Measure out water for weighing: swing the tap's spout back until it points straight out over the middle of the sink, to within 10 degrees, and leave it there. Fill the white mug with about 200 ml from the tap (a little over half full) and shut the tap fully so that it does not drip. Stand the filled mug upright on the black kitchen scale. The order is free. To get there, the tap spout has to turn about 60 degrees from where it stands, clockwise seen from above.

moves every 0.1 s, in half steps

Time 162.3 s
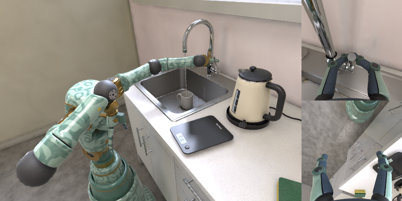C533 R459614369500600500538500592083t500450596i500549597e417595328 L582623525570531564568499426000t500506595i500498595e489615508

L498498499i500483502
L490496492
L481492484
L473486476
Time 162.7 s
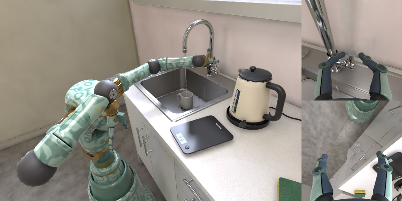C533 R459614369500600500538500592083t500450596i500549597e417595328 L581623523570531564568500426022t500517596i500484597e488615509

L470486477
L475488481
L486492488t500496500i500505500
L495496496
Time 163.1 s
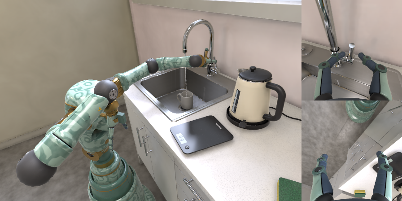C533 R459614369500600500538500592083t500450596i500549597e417595328 L576621519570531564568499426022t500517596i500484597e486615512

L499498502t500496500i500505500
Lt500496500i500505500
Lt500496500i500505500
Lt500496500i500505500
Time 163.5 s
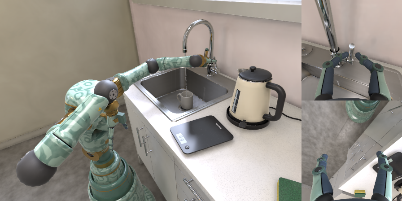C533 R459614369500600500538500592083t500450596i500549597e417595328 L576621520570531564568499426009t500511596i500491597e486615512

Lt500496500i500505500
Lt500496500i500505500
Lt500496500i500506500
Lt500496500
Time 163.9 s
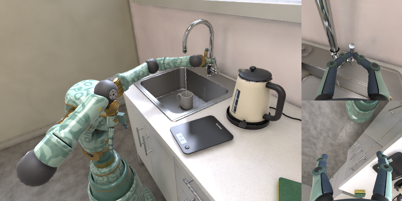C533 R459614369500600500538500592083t500450596i500549597e417595328 L576621520570531564568499426000t500506596i500496597e486615512

Lt500496500
Lt500497499i500507497
Lt500486492i500523485
Lt500482488i500527479
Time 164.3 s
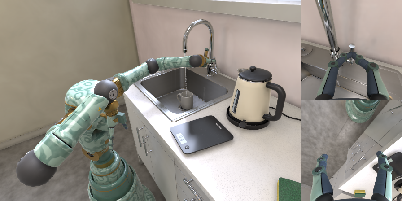C533 R459614369500600500538500592083t500450596i500549597e417595328 L576621520570531564568499426000t500504596i500498597e486615512

Lt500491495i500516491
Lt500498499i500507497
Li500506497
hold
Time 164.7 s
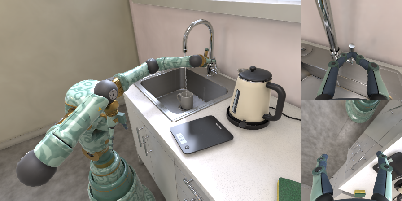C533 R459614369500600500538500592083t500450596i500549597e417595328 L576621519570531564568499426000t500505596i500498597e486615512

Lt500497498
hold
hold
hold
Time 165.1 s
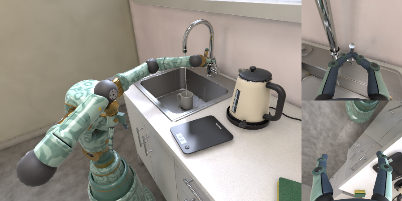C533 R459614369500600500538500592083t500450596i500549597e417595328 L576621519570531564568499426000t500505596i500498597e486615512

hold
Li500505497
hold
Lt500497498
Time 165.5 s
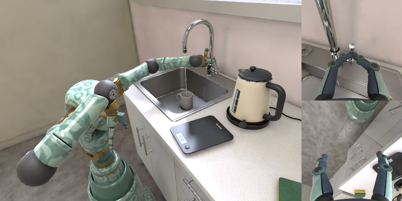C533 R459614369500600500538500592083t500450596i500549597e417595328 L576621520570531564568499426000t500505596i500498597e486615512

L498498499
L507498505
L516498513
L525500519
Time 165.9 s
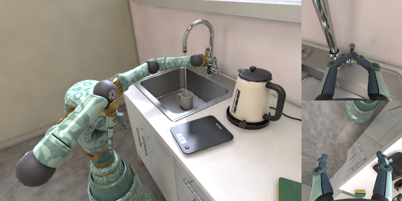C533 R458614369500600500538500592083t500450596i500549597e417595328 L578620521570531564568499426000t500506595i500498595e487615511

L528502520
L519502516t500497499i500504499
hold
L501500509i500502500
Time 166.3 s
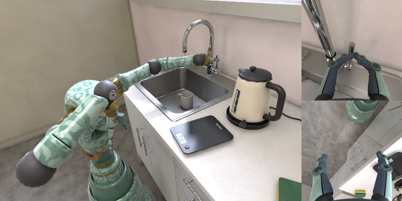C533 R459614369500600500538500592083t500450596i500549597e417595328 L582621522570531564568500426000t500507596i500501594e490615508

Lt500496498i500501500
hold
Lt500496498
hold
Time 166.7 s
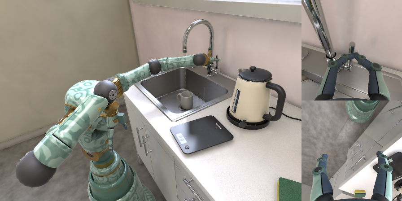C533 R459614369500600500538500592083t500450596i500549597e417595328 L582621522570531564568500426000t500508596i500501594e490615508

hold
Li500500501
Lt500497499
hold
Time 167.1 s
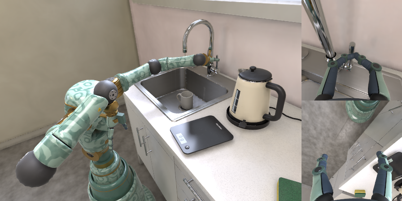C533 R459614369500600500538500592083t500450596i500549597e417595328 L582621522570531564568500426000t500508596i500501594e490615508

Lt500497498
hold
hold
Li500499501
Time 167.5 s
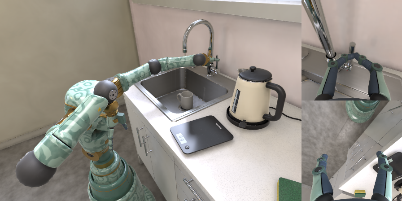C533 R459614369500600500538500592083t500450596i500549597e417595328 L582621522570531564568500426000t500508595i500501594e490615508

Lt500497499
hold
hold
hold
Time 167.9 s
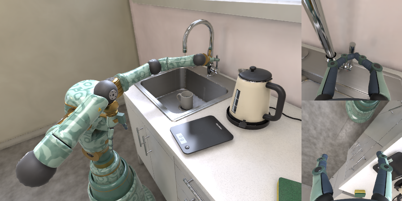C533 R459614369500600500538500592083t500450596i500549597e417595328 L582621523570531564568500426000t500508595i500501593e490615508

hold
hold
hold
hold
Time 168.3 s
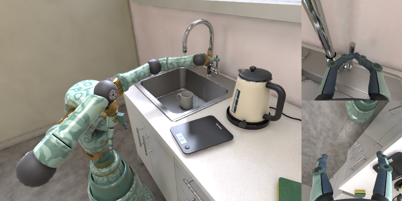C533 R459614369500600500538500592083t500450596i500549597e417595328 L582621523570531564568500426000t500508595i500501593e490615508

hold
hold
hold
hold
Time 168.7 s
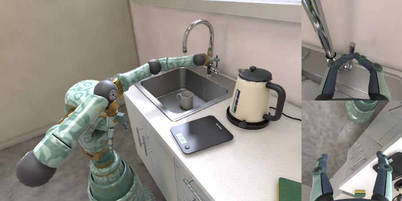C533 R459614369500600500538500592083t500450596i500549597e417595328 L582621523570531564568500426000t500508595i500501593e490615508

Li500498501
Lt500498499
hold
hold
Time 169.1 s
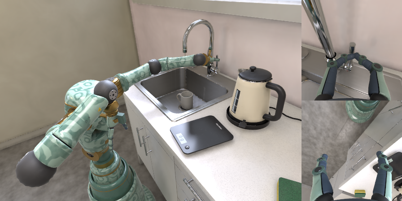C533 R459614369500600500538500592083t500450596i500549597e417595328 L582621523570531564568500426000t500509595i500501593e490615508

hold
hold
hold
hold
